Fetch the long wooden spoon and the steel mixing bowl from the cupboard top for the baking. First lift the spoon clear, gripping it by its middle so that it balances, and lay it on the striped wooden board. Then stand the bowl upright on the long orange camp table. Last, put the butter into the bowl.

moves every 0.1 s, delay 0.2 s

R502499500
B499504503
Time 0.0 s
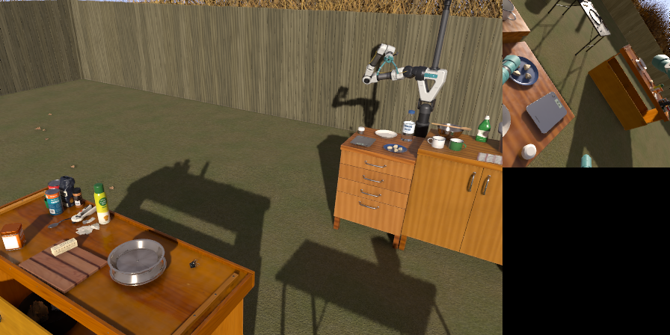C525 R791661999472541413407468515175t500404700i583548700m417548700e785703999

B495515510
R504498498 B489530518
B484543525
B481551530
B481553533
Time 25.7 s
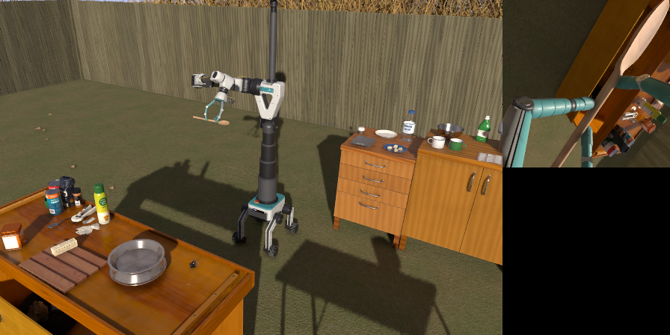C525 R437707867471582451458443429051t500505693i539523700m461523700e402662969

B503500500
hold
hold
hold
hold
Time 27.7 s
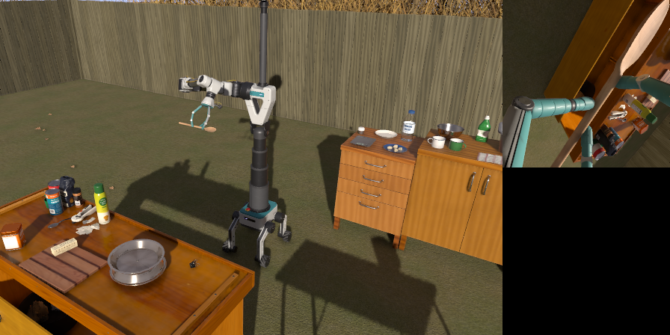C525 R417707832471582451458443430051t500505693i539523700m461523700e382662934

B564503500
B567503500
B569503500
B570503500
B571503500
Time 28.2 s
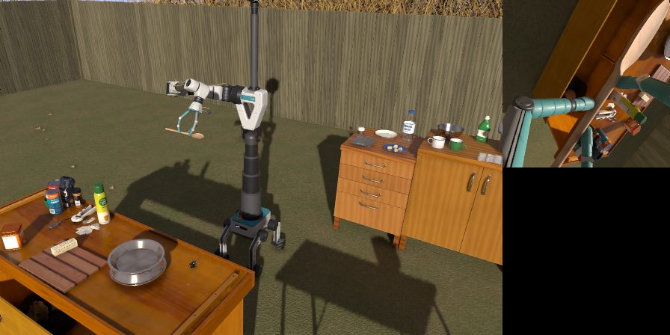C525 R402707801471582451458443429051t500505693i539523700m461523700e366662903

B573503500
B574503500
B575503500
B575503501
B574503501
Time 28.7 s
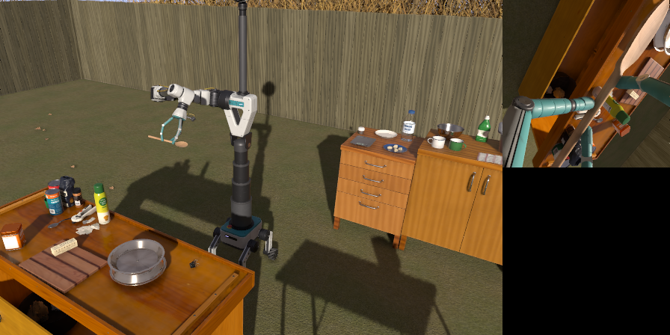C525 R383707767471582451458443429051t500505693i539523700m461523700e348662869

B573503500
B573503500
B572503500
B571503500
B569503500
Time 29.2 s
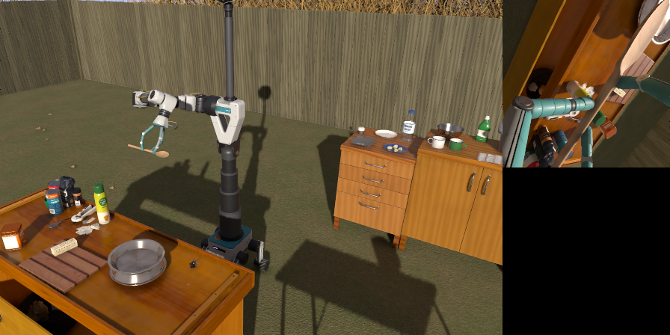C525 R364707731471582451458443429051t500505693i539523700m461523700e329662833

B566503500
B563502500
B561502500
B559502501
B555503501
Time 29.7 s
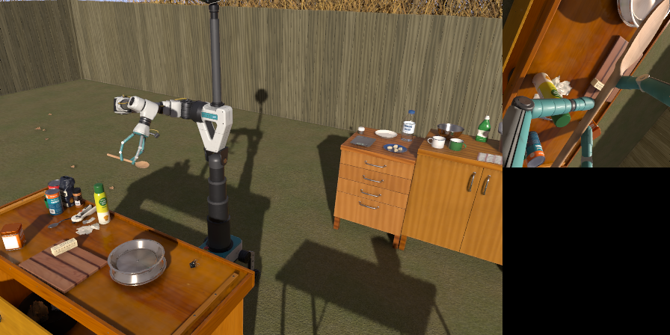C525 R347707698471582451458443429051t500505693i539523700m461523700e311662800

B551502500
B547502500
B544502500
B540502500
B535501500
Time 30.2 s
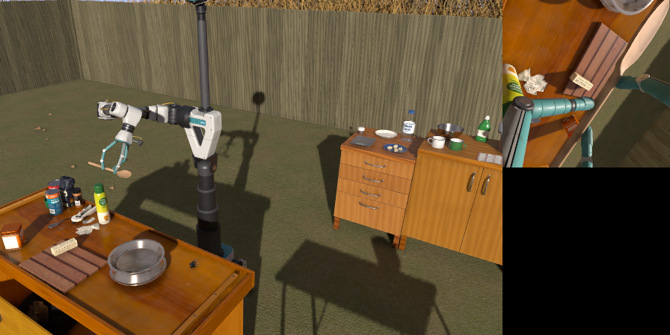C525 R333707672471582451458443429051t500505693i539523700m461523700e298662774

B530501500
B525501500
B521501500
B516501500
B511501500
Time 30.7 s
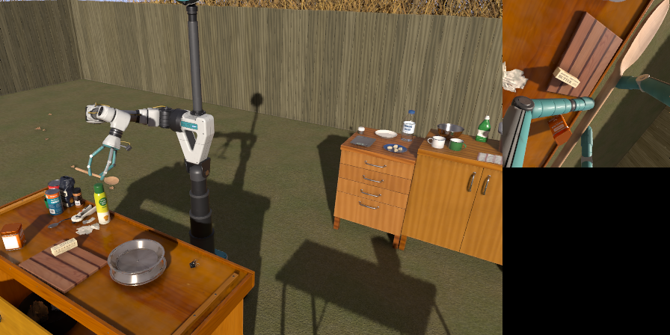C525 R324707655471582451458443429051t500505693i539523700m461523700e289662758

B506500500
hold
hold
hold
hold
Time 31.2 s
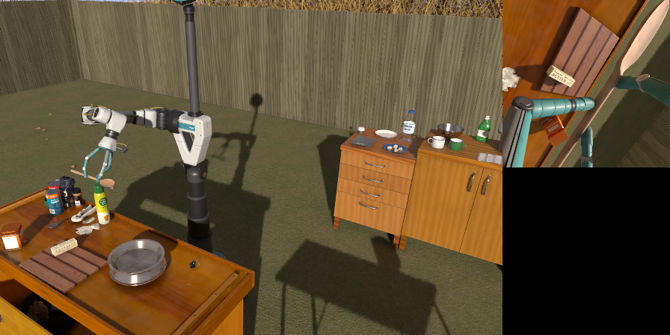C525 R322707651471582451458443429051t500505693i539523700m461523700e286662753

hold
hold
hold
R497506493
R492514484501500500500
R485526472
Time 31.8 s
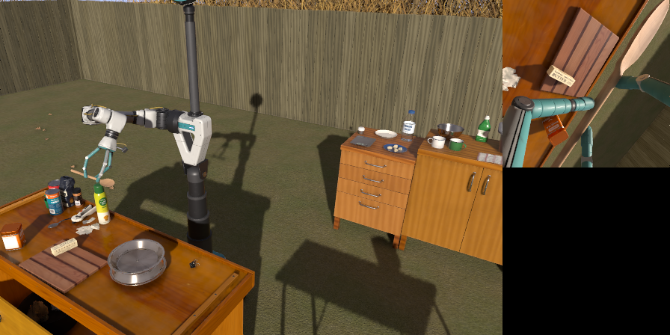C525 R322707651471582451458443429051t500505693i539523700m461523700e286662753

R479533463502500499500
R475539458
R474541455502499499500
R473543454501499499500
R473543454501499499500
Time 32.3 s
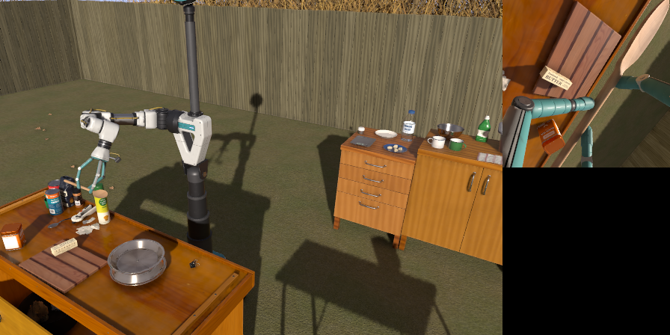C525 R315718639472583453458445428051t500505693i539523700m461523700e288668748

R473545455501499499500
R474546456501499499500
R476549458501500499500
R477550461501500500500
R479553464501500500500
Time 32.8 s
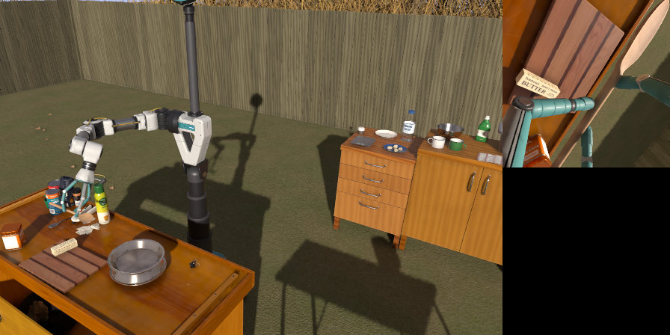C525 R303737620474586455458448426051t500505693i539523700m461523700e294677737

R481556467
R483559470
R485560474
R488558478
R491554483
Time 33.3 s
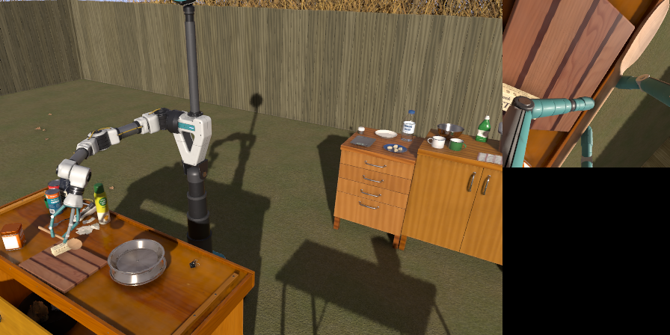C525 R294761604475587457457451424051t500505693i539523700m461523700e304689724

R494544488
R496533492
R499519496
hold
hold
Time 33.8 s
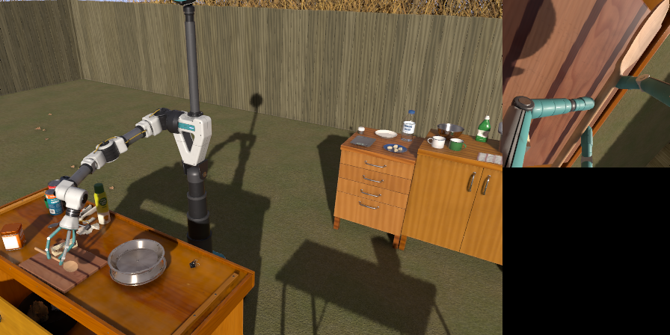C525 R289783597475587457457450425051t500505693i539523700m461523700e316700716

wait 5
R502497501
hold
hold
R502499502
R502501502
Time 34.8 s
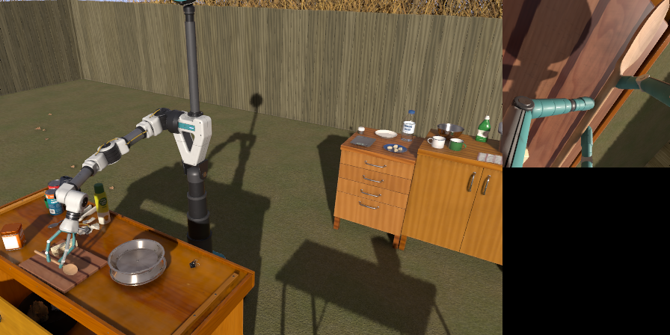C525 R289785596475586456457450425051t500505693i539523700m461523700e318701715

R501504502
R501505501
R502505501
R503505501
R502505501500499500500
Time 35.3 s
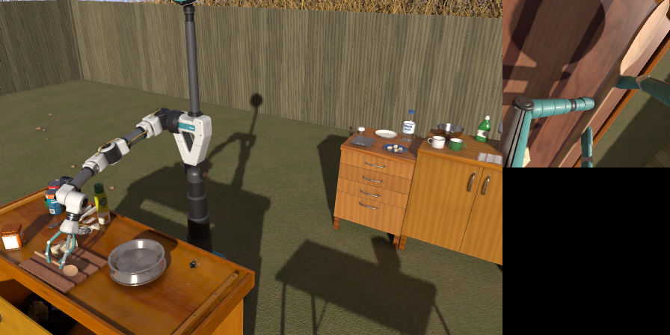C525 R289787596475586456457450425051t500505693i539523700m461523700e318702715

R502505501
R502505501
R502506502
R502506502
R502505502
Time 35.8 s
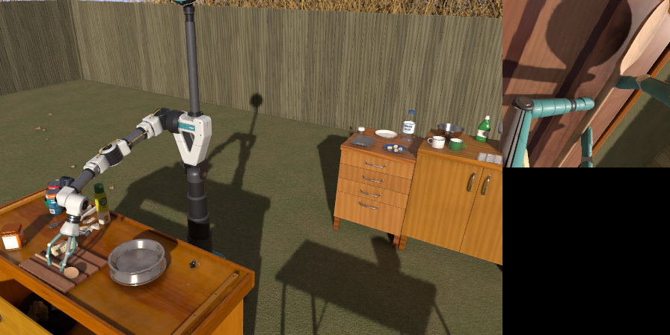C525 R289790596476587456458450424051t500505693i539523700m461523700e320703714

R502505501
R502505501
R502506502t500506498i500499499m500499499
R502498502t500504499i500497499m501497499
Ri499495499
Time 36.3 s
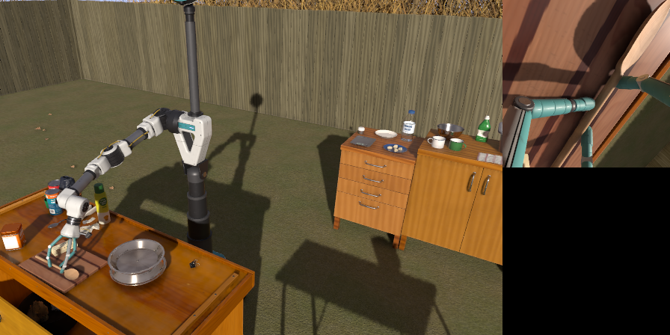C525 R289792596476586456458450425052t500506692i539524700m461524700e322705713

R501496501t500501500i499491499m501493499
Rt500503499i498491499m501494499
Ri497490500m500495499
hold
Rt500496502i509505500m491505500
